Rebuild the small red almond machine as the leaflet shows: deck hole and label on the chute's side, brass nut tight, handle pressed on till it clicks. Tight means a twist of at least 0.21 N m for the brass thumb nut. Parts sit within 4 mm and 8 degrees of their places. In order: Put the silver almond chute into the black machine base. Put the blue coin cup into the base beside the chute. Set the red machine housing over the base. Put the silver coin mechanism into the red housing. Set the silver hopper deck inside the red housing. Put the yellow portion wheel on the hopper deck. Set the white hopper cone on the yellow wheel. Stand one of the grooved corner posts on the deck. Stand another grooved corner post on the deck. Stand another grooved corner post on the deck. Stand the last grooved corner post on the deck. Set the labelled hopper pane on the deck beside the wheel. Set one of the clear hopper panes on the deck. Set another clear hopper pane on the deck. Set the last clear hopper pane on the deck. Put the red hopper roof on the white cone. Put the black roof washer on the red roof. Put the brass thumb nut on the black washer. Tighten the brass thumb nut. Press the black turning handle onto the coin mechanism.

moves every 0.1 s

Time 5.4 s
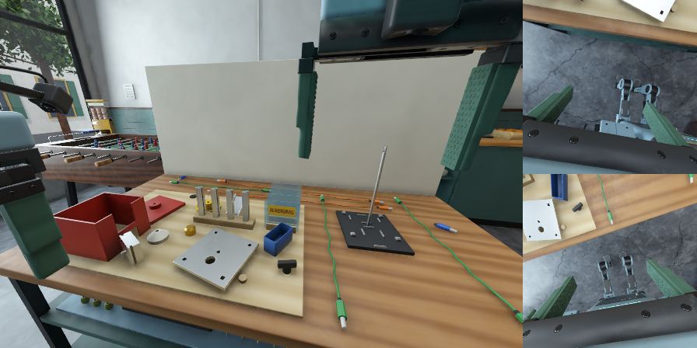C520 R526512292500600501595500470110e579494248 L441533286500600501595500470110e374502256 E517520

hold
R500498500 L500498500
R500493499e499494499 L500494499e500495500
R500487499e499487498 L500487499e499489500
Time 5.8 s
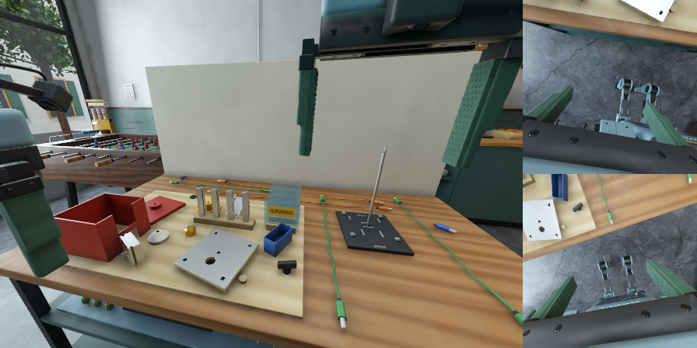C520 R526512292500600501595500470110e578495248 L442533286500600501595500470110e374503256 E517520

R499481499e498481497 L500482499e499483499
R499477499501500500500e496478496 L500477500e500479498
R500472499e494477495 L500472500501500500500e502477497
R500475500e494478496 L500475500e501478497
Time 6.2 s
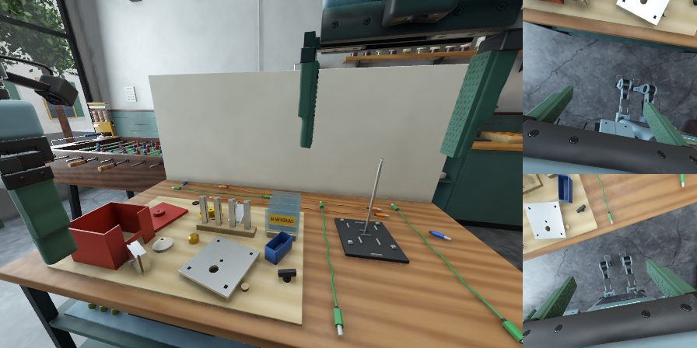C520 R527510294500600502595501470110e577494248 L442531288501600502595500470110e376503258 E517520

R500478500e496479497 L500479500e501479498
R500480500e497479497 L500480500e500479498
R500479500e497478496 L500479500e500479498
R500478500e497478496 L500478500e500478497
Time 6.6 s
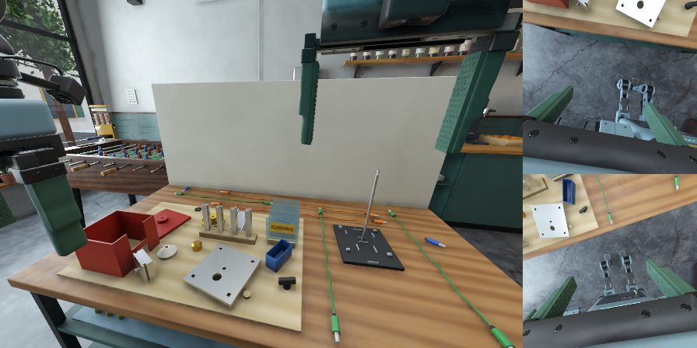C520 R527510296500600502595500470110e576494249 L443531291500600502595500470110e377503259 E517520

R500477499e497478496 L500478500e500477497
R500478500e497478496 L500478500e500478497
R500479500e497479497 L500479500e500478497
R500480500e498479497 L500479500e500477496
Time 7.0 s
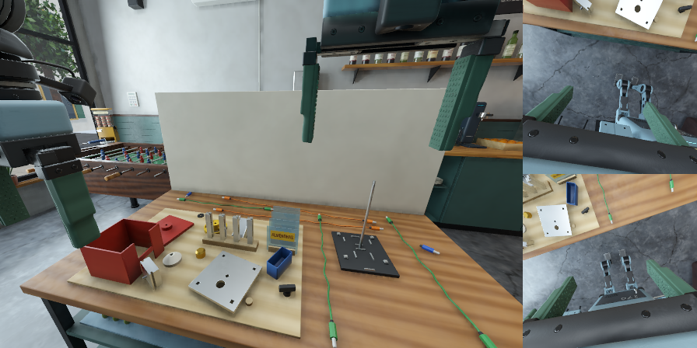C520 R528510299500600502595500470110e576495250 L444531293500600502595500470110e378503261 E517520

R500479500e498479497 L500479499e500477496
R500479500501500500500e498479497 L500480499e500477496
R500480500e498480497 L500480500e500477496
R500481500500500500500e497480497 L500481501e500476496
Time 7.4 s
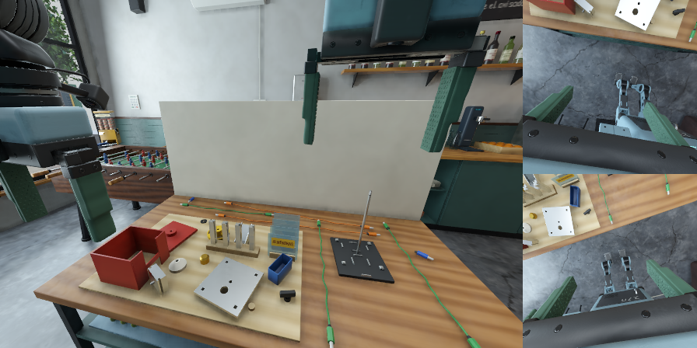C520 R529512303500600502595501470110e576496253 L445533297500600502595500470110e379503263 E517520

R500484501e498481498 L500484501e500476497
R501490502499500500500e500484499 L500490501e499479498
R501498503 L501497502499500500500
R501502503
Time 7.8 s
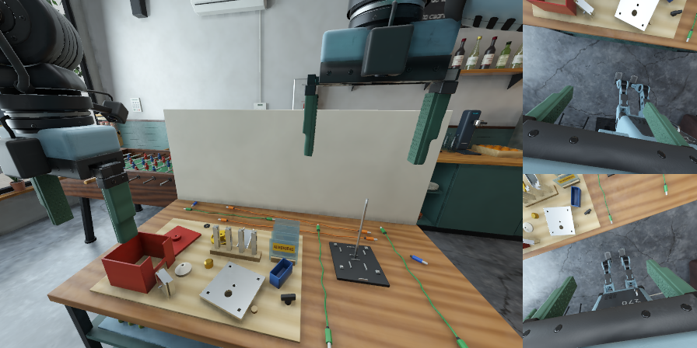C520 R531517308500600501595500470110e577497257 L447538302500600500595500470110e381502267 E517520

hold
hold
R499498498500500500500
hold
